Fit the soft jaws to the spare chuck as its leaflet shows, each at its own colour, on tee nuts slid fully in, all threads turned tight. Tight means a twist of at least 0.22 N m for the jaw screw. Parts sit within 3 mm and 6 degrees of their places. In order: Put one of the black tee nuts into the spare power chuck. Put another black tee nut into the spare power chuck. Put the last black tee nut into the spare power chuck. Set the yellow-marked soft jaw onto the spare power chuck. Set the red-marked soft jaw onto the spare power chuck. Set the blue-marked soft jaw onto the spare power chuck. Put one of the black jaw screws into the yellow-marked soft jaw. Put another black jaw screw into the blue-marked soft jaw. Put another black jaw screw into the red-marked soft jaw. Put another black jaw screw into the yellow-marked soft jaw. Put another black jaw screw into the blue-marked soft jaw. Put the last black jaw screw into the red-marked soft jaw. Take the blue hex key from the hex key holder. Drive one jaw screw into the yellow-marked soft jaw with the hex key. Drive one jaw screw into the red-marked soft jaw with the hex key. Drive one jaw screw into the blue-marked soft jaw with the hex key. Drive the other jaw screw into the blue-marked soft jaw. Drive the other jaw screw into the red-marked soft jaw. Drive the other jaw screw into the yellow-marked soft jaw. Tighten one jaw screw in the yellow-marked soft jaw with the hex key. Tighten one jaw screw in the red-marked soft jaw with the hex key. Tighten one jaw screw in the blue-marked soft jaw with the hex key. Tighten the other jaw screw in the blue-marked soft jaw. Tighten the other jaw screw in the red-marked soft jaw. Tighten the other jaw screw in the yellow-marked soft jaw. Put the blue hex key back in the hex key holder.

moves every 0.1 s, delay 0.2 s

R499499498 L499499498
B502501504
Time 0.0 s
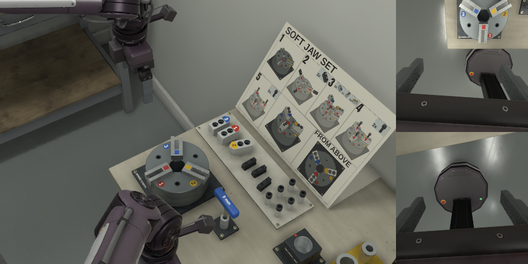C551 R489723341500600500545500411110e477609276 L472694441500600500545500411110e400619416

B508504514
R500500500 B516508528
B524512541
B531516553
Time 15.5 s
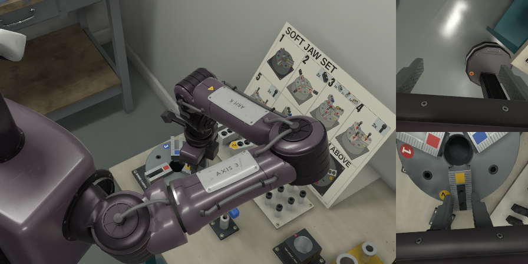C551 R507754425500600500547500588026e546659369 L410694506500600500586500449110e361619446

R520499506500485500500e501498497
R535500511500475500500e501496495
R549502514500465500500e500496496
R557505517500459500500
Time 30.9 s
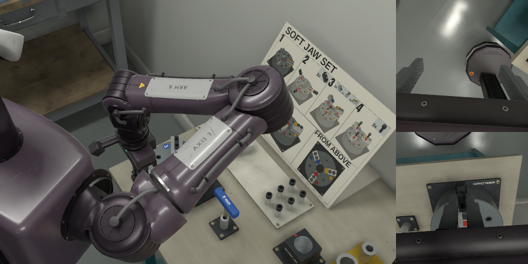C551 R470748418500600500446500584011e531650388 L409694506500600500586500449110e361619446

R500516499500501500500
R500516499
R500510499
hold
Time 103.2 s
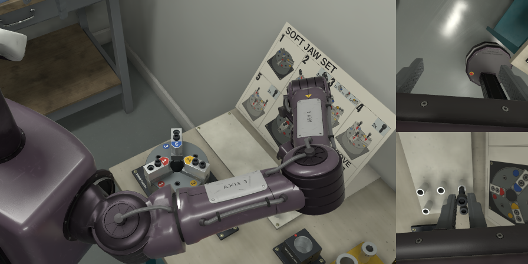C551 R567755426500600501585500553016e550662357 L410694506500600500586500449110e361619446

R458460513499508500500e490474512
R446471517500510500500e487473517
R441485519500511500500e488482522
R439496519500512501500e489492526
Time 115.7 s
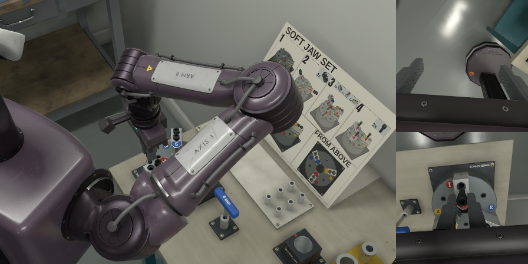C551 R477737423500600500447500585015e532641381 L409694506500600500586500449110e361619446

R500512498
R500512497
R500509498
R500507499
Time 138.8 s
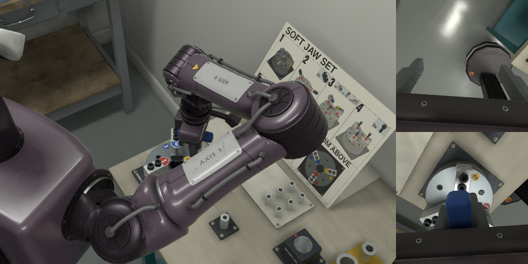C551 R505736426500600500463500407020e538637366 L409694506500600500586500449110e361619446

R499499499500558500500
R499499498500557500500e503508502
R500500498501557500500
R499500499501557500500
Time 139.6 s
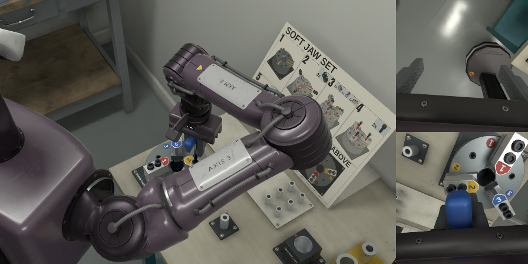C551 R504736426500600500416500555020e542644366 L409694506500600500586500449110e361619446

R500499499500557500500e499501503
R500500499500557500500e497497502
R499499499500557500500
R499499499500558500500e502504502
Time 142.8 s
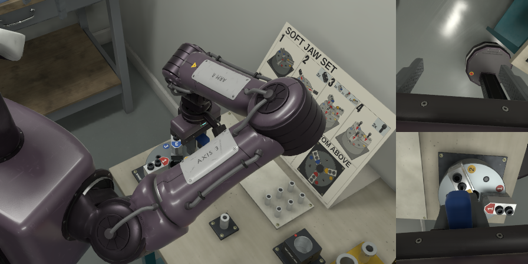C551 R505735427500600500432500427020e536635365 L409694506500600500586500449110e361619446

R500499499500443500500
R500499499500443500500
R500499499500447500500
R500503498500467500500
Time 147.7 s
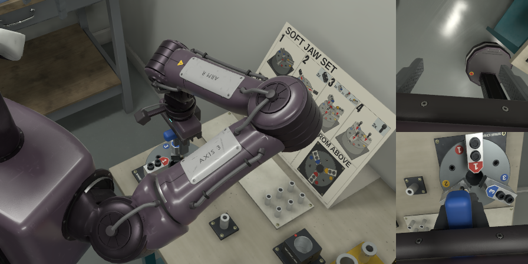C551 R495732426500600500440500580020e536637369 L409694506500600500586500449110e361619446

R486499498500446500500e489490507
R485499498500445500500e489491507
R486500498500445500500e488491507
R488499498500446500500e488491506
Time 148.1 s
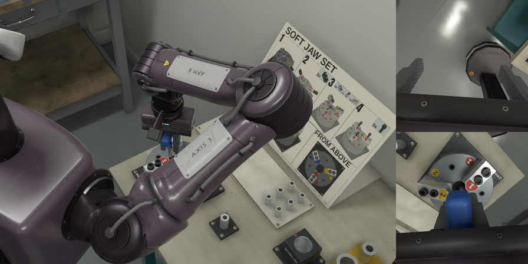C551 R489732426500600500400500508020e532632372 L409694506500600500586500449110e361619446

R491499498500446501500e489491504
R493499498500445501500
R495499498500445500500
R497500499500446500500
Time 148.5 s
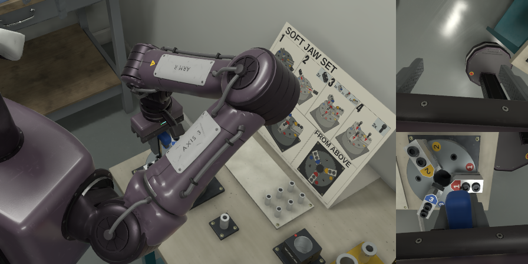C551 R483732426500600500428500431020e527628374 L409694506500600500586500449110e361619446

R499500499500446500500e489491500
R500500499500446500500
R500501499500445500500
R500501499500449500500
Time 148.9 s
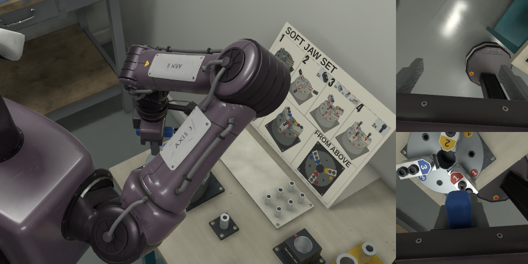C551 R482733426500600500504500400020e522624374 L409694506500600500586500449110e361619447

R501500498500469500500
hold
hold
hold
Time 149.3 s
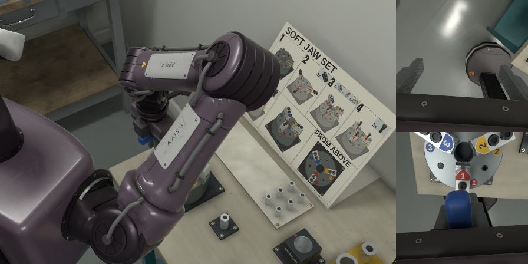C551 R482733426500600500567500425020e519621374 L409694506500600500586500449110e361619446

R500500499501499500500
R500502499e498499503
R500504498500500500500e498500504
R500505498
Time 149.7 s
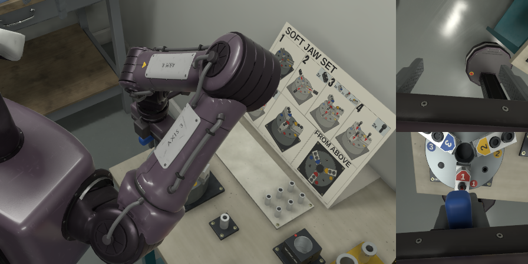C551 R482734426500600500568500427020e519621374 L409694506500600500586500449110e361619446

hold
R501501499
hold
hold
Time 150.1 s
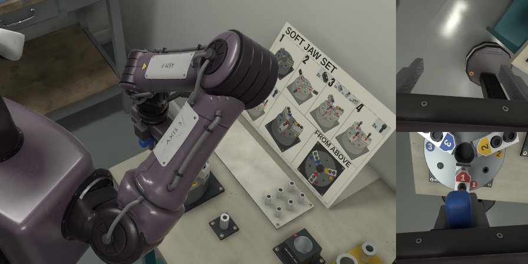C551 R482735426500600500568500426020e518621375 L409694506500600500586500449110e361619447

R500499498500525500500
R500499498500549500500
R500499499501556501500e511511502
R501499499501557501500
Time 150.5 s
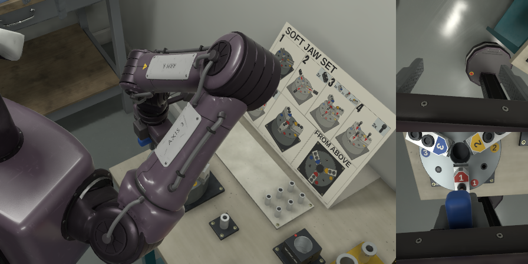C551 R482736426500600500546500411020e520622375 L409694506500600500586500449110e361619447

R500499498500557500500
R500499498500557500500
R500499499500557500500e507510503
R500499499500557500500
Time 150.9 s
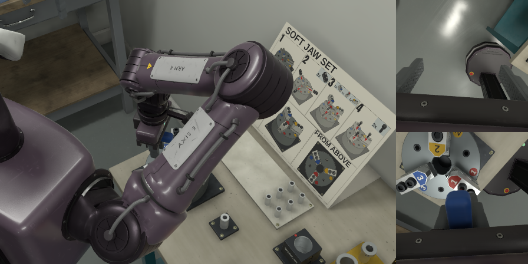C551 R482736426500600500461500408020e525627376 L409694506500600500586500449110e361619446

R500499498501558500500
R500499498501558500500e507510502
R500499498500557500500
R500499499500557500500
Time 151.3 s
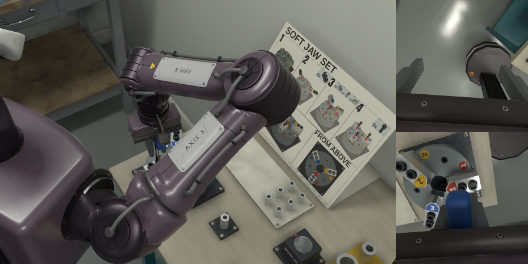C551 R482736426500600500404500472020e529632377 L409694506500600500586500449110e361619446

R500500499500557500500e506510503
R500500499500557500500
R500499499500558500500e504509503
R500500499500558500500
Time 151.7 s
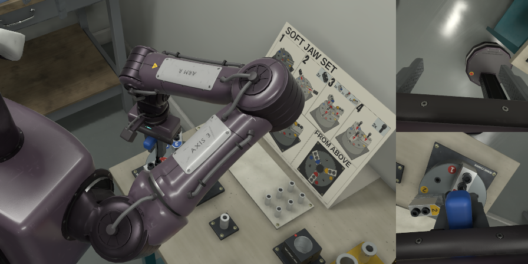C551 R482736426500600500417500556020e531636378 L409694506500600500586500449110e361619446

R500500499500557500500
R500500498500557500500e504508502
R500499498501558500500e501501500
R500499499501557500500e498497500
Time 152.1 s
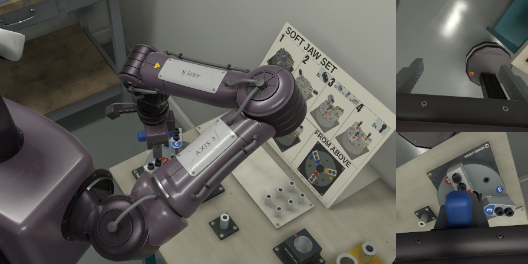C551 R481736426500600500491500600020e533641379 L409694506500600500586500449110e361619446

R500499499500557500500
R500499499500558500500
R501500499500557501500
R501499499500553501500
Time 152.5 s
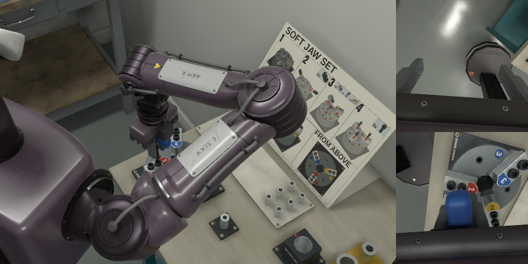C551 R481736426500600500572500570020e534642379 L409694506500600500586500449110e361619446

R500496498500532500500
R500494498500505500500
R500495499500475500500
R500498498500453500500e496491499
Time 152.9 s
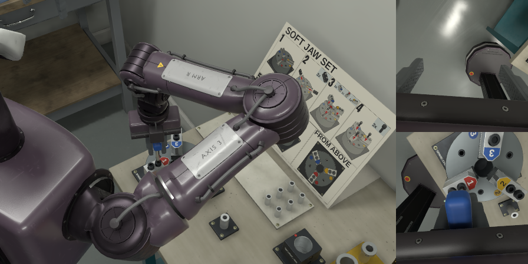C551 R482735426500600500599500517020e536646380 L409694506500600500586500449110e361619446

R500499498500445500500
R500499499501444500500
R500499499501443500500e495491499
R500499498500443500500
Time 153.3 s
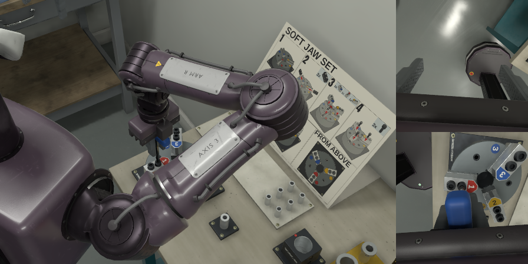C551 R482734426500600500565500576020e535643379 L409694506500600500586500449110e361619446

R500499498500443499500
R500500498500443500500e494491499
R500499498500443500500
R500499498501443500500
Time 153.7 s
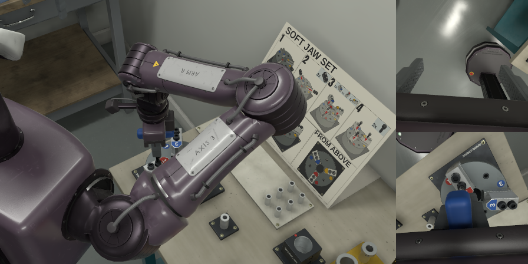C551 R481734426500600500482500598020e533639378 L409694506500600500586500449110e361619447

R500499499501443500500e494490499
R501499499500443500500
R500499498500443500500
R500499498500443500500e493490498
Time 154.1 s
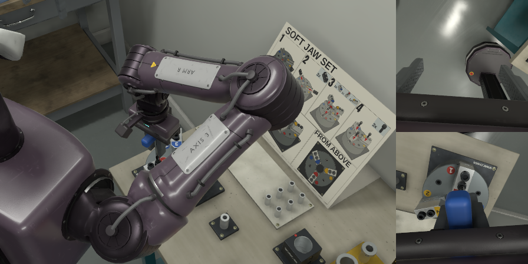C551 R482734426500600500413500549020e530635377 L409694506500600500586500449110e361619446

R500499498500443500500
R500499499500443500500
R500499499500443500500e491490499
R501499499500443500500
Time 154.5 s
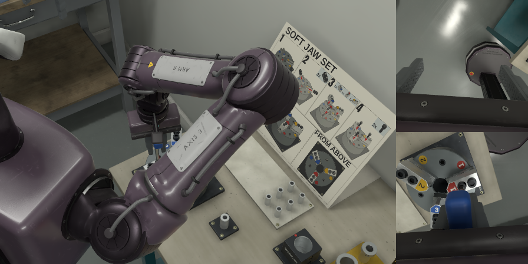C551 R481734426500600500407500464020e528630376 L409694506500600500586500449110e361619447

R501499498500443500500
R500499498500443500500e490489499
R500499499500443500500
R500499499500443500500
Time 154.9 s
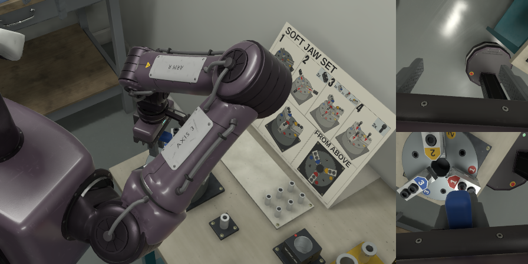C551 R482734426500600500468500405020e524626375 L409694506500600500586500449110e361619446

R500500499500443500500e488490498
R500500499500447500500
R500502498500467500500
R501504498
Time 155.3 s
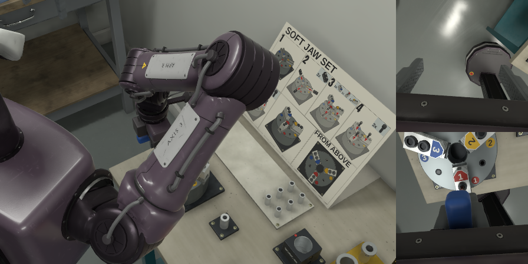C551 R482734426500600500552500415020e519621374 L409694506500600500586500448110e361619447

R501503498
R500501499500500500500
hold
hold
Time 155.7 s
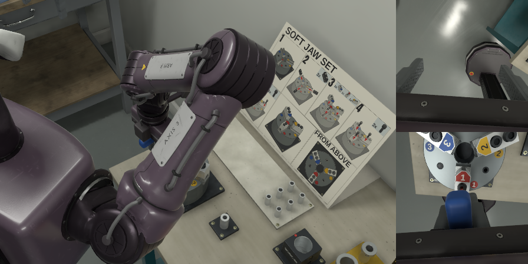C551 R482736426500600500567500426020e517620375 L409694506500600500586500449110e361619446

R500499498500524500500
R501499498501549501500
R501500499501556501500e512510502
R501500499500557501500
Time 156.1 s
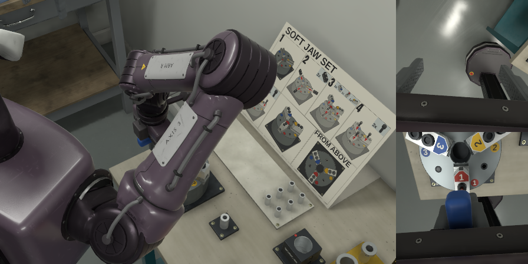C551 R481736426500600500546500411020e518621375 L409694506500600500586500449110e361619446

R500499499500558500500
R500499498500558500500
R500500498500557500500e508510503
R500500499500557500500
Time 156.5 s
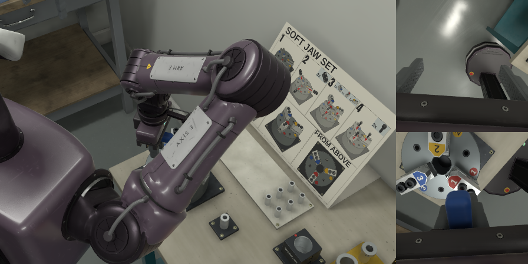C551 R482736426500600500461500408020e524626376 L409694506500600500586500449110e361619447

R500499499500557500500
R500499498500557500500e507511503
R500500498501557500500
R500499499501557500500
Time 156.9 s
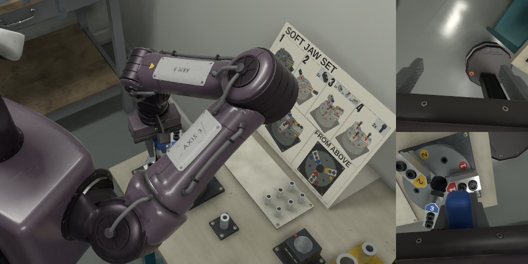C551 R482736426500600500404500472020e528631377 L409694506500600500586500449110e361619447

R500499498500558500500e505509503
R500500499500558500500
R500499499500557500500
R500499499500557500500e504510503
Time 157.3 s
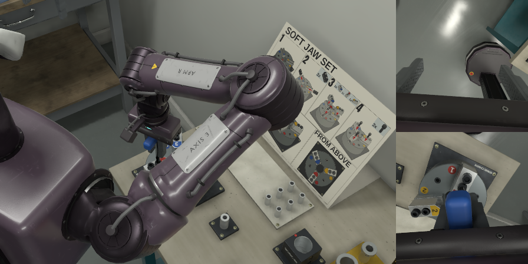C551 R482736426500600500418500557020e531635378 L409694506500600500586500449110e361619446

R500500499500557500500
R500500499500557500500e504509503
R500499499500558500500
R500499499500558500500e503506502
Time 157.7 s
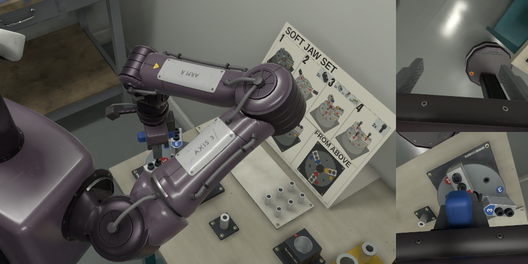C551 R481736426500600500491500600020e533640379 L409694506500600500586500449110e361619446

R500500499501557500500e500497499
R500500498501557500500e500499500
R500499498500558500500
R500499499500553501500e503509502
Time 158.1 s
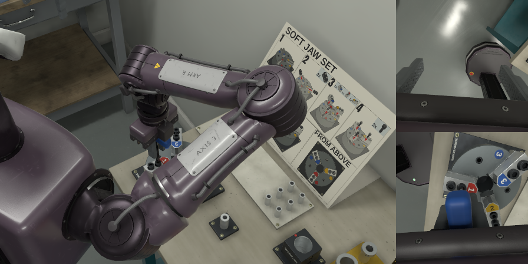C551 R481736426500600500572500570020e534641379 L409694506500600500586500449110e361619446

R501497499500531501500
R500494498500505500500e503503499
R500494498500476500500
R500497498500453500500
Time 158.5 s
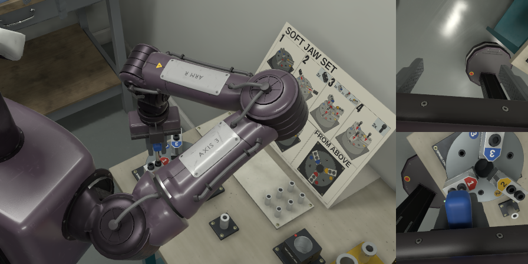C551 R482735426500600500599500517020e535644379 L409694506500600500586500449110e361619447

R500499499500444500500e496492499
R500500499501443500500
R500500498501444500500e495491499
R500499498500444499500
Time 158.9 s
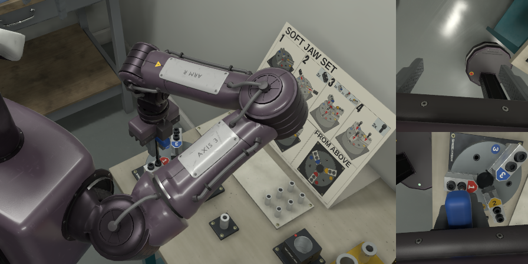C551 R482734426500600500564500576020e534642379 L409694506500600500586500449110e361619446

R500499498500443499500
R500499499500443500500e495491498
R500499499500443500500
R500499498500443500500e494490498
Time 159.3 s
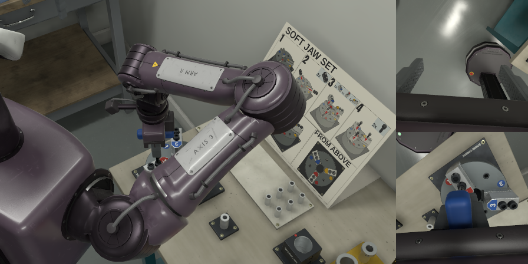C551 R481735426500600500483500599020e532638378 L409694506500600500586500449110e361619447

R500499498500443500500
R500499499501443500500
R500499498500443500500e493490499
R501499498500443500500
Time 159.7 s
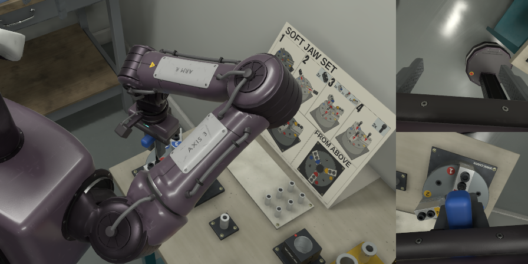C551 R481734426500600500413500550020e530634377 L409694506500600500586500449110e361619446

R500499499500443500500e492489498
R500500498500442500500
R500499499500443500500
R501499499500443500500e491489499
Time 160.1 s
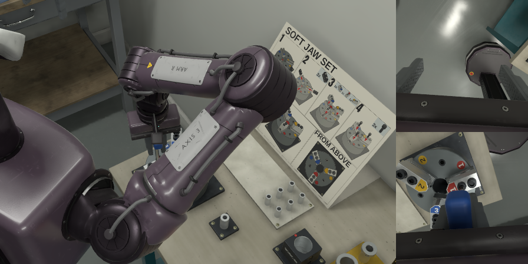C551 R481735426500600500407500464020e526629376 L409694506500600500586500449110e361619446

R501499499500443500500
R500499499500443500500
R500499498500443500500e489490498
R500499498500443500500
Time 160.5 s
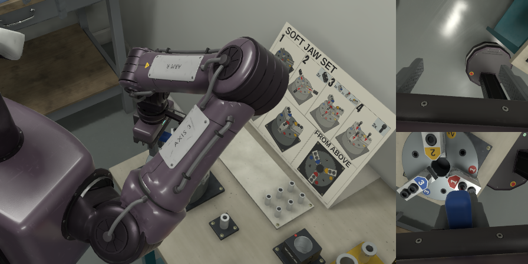C551 R482735426500600500468500405020e523624375 L409694506500600500586500449110e361619447

R500499499500443500500
R500500499500447500500e488491500
R500502498500467500500
R500504498500489500500
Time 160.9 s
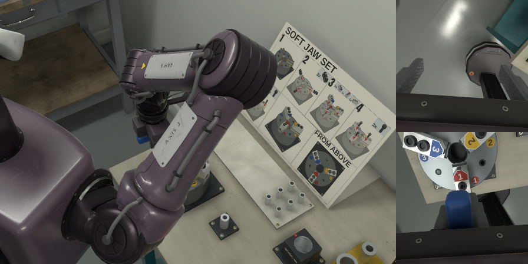C551 R481735426500600500552500415020e518620374 L409694506500600500586500449110e361619447

hold
R501501499
hold
hold
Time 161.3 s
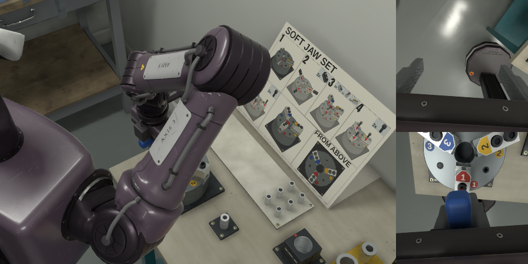C551 R481736426500600500567500426020e516619375 L409694506500600500586500449110e361619446

R500499498500524500500
R500499498500549500500
R500500499501557500500
R500500499501557501500e511510502
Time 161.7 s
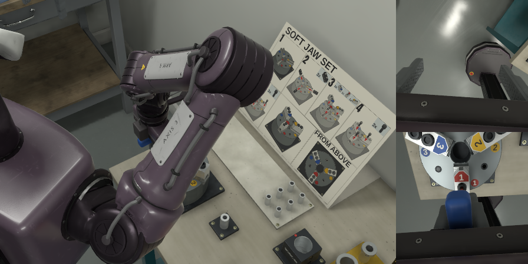C551 R481736426500600500546500411020e517620375 L409694506500600500586500449110e361619446

R500499499500557501500
R500499498500557500500
R500499498500557500500
R500500498500557500500e509511503
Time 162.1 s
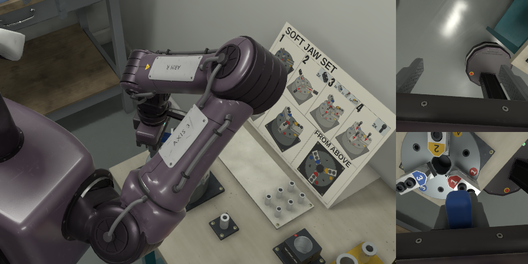C551 R482736426500600500461500408020e522625376 L409694506500600500586500449110e361619447

R500500499501557500500
R500499499501558500500e508510502
R500499498500558501500
R500500499500557501500
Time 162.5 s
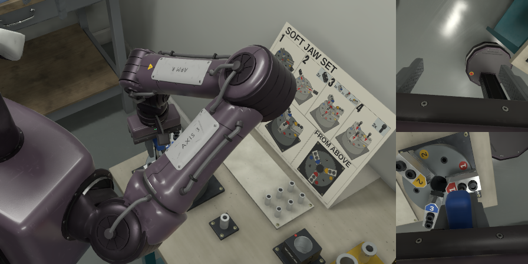C551 R481736426500600500404500472020e526630377 L409694506500600500586500449110e361619446

R500500499500557500500e505510504
R500499498500557500500
R500499498500558500500
R500500499500557500500e504509504
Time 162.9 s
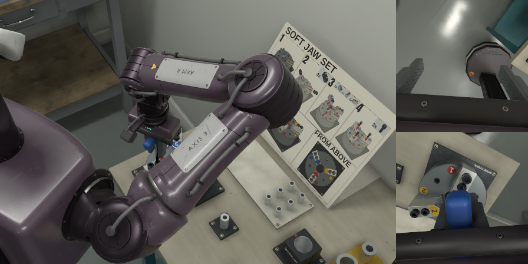C551 R481736426500600500417500556020e530634378 L409694506500600500586500449110e361619446

R500500499500557500500
R500499499500557500500
R500499499500558500500e504510503
R500500499500558501500
